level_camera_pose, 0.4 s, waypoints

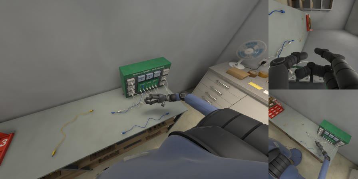R 110 688 510, -100 3 -5, -3 -100 3, 0, tips 0 -29 170, 15 13 178, -15 -25 119. Base. Head -24 47. Camera 926, 0 73 68, 100 0 0
R527672377400503495497400503000t500500500i500500500m500500500 B500500500 E500500

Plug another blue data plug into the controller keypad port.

R513672361405521475488406467000
